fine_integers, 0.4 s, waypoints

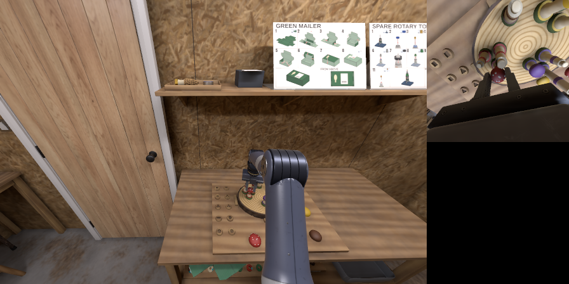R 609 -70 126, -1 0 -100, -25 -97 0, 32. Base. Camera 32 152 760, 87 -1 -49, -1 -100 0
60927,-7003,12573,31153,-3999,-114,3238,0,0,0

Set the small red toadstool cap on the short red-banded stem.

61047,-6960,11256,31161,-3991,-65,0,-18,24,0
